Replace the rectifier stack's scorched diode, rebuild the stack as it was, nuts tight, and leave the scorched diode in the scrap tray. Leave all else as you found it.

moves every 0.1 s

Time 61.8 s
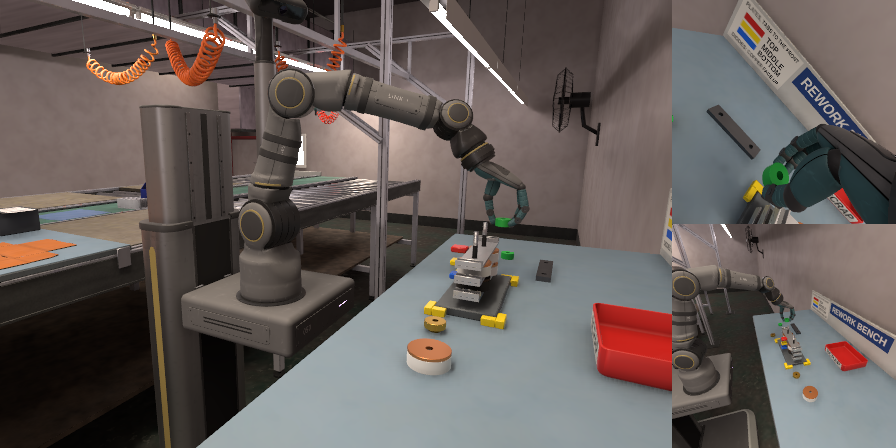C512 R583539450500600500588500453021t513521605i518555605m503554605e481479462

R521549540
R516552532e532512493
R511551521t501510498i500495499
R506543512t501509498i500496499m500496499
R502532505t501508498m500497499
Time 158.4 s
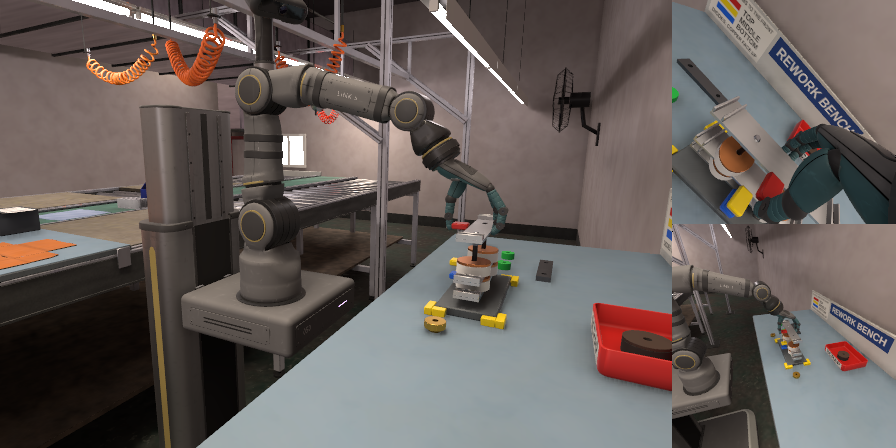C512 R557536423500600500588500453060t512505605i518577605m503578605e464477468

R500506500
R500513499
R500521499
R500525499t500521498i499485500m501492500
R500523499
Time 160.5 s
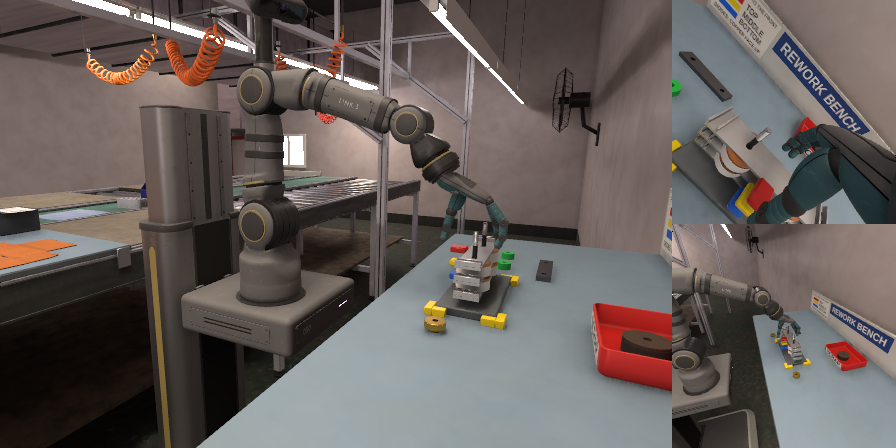C512 R558539423500600500588500453077t512495605i518584605m504585606e465477467

R520457525
R530469539
R539488549
R542504554
R543518555
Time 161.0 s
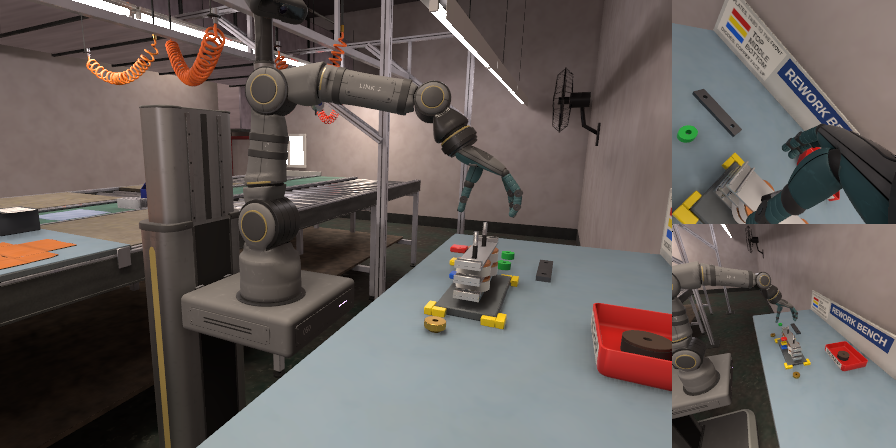C512 R570531439500600500588500452077t513495605i518584605m504584606e469477467

R542527553
R539536551
R536542547
R531549541
R526553534
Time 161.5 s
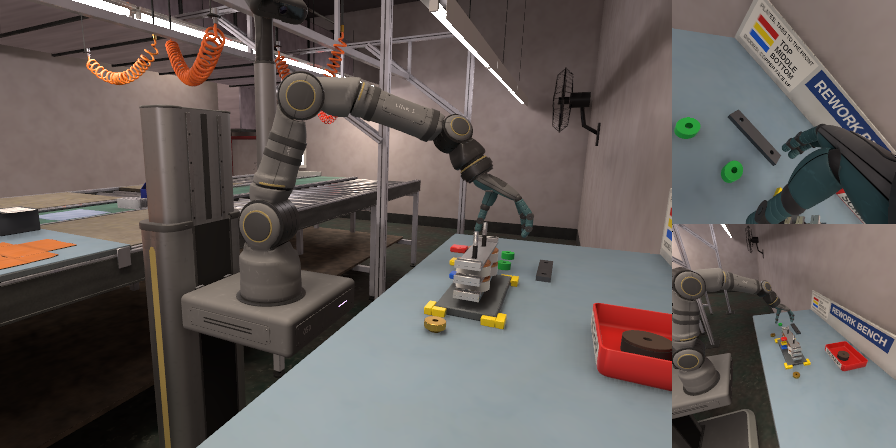C512 R585546458500600500588500453077t513495605i518584605m504584606e483480463

R518549523
R510540513
R503525505
hold
R500504499
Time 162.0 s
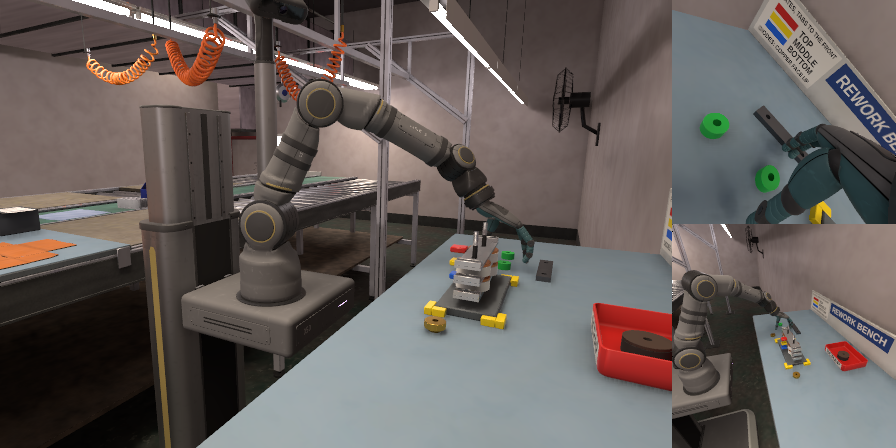C512 R589559463500600500588500453077t513495605i518584605m504584606e492483463

hold
R500500499
hold
R501500498t500504500i500495500m500496500
R503501497
R503503497t500504500i500496500
R503504497t500503500i500496500m500496500
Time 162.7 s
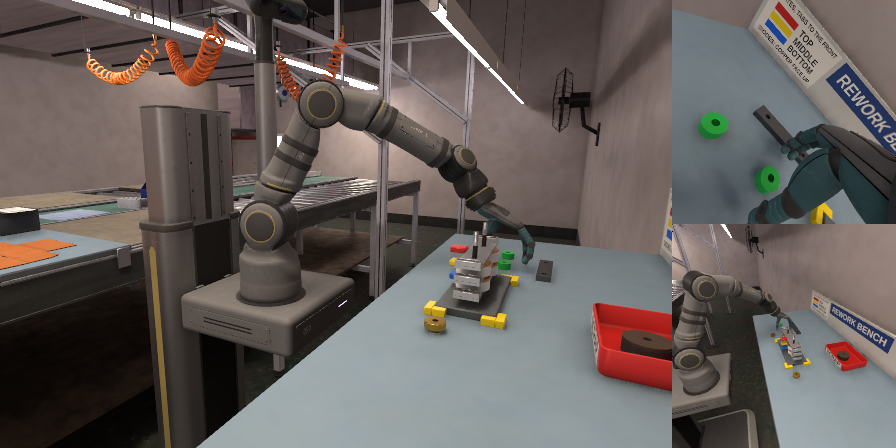C512 R590560462500600500588500453069t513499605i518579605m504581606e493483463

R501504498t500503500i500496500m499496500
R501503499t500503500i500496500m499496500
R500503499t500503500i500496500m500496500
R500503499t500503500i500496500m500495500
R500504499i500496500m500495500
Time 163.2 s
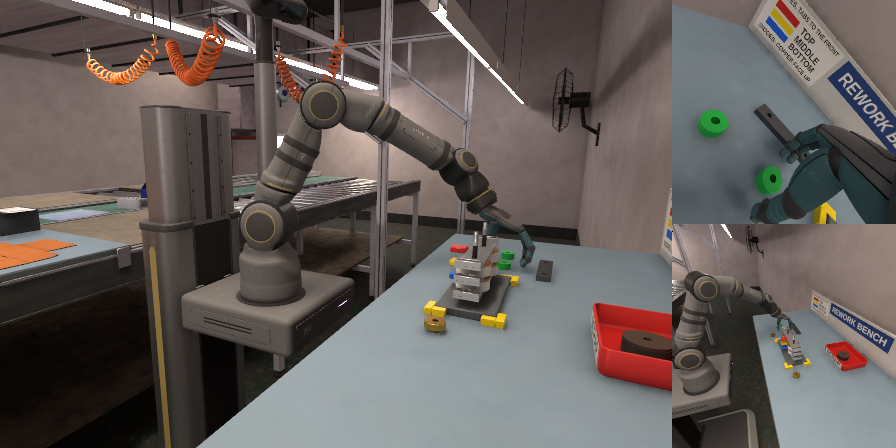C512 R590561462500600500588500453058t513503605i518573605m503574606e494483463

Rt500503500i500495500m500495500
R500503500i500495500m500495500
R500503500t500503500i500495500m500495500
R499503499t500503500i500495500m500494500
R499503499t500503500i500495500m500494500
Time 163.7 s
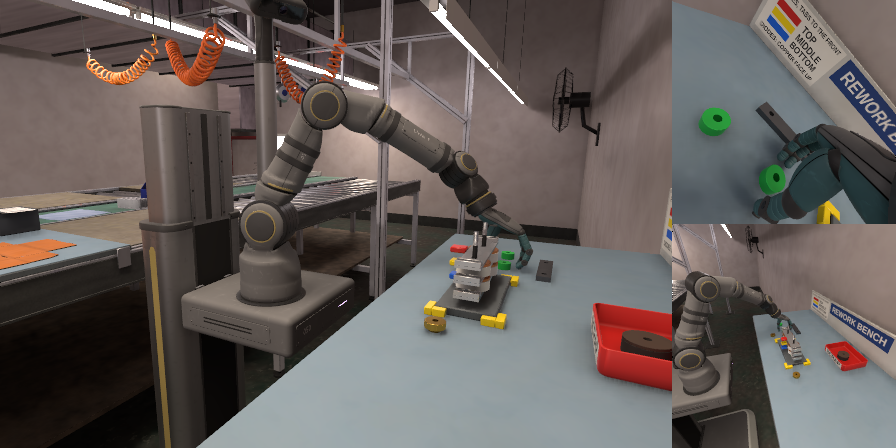C512 R590562462500600500588500453047t513507605i518566605m503566606e494484463

R499503499t500503500i500495500m500494500
Rt500503500i500494500m500494500
R500502499t500504500i500495500m500494500
Rt500504500i500494500m500494500
Rt500505500i500494500m500494500
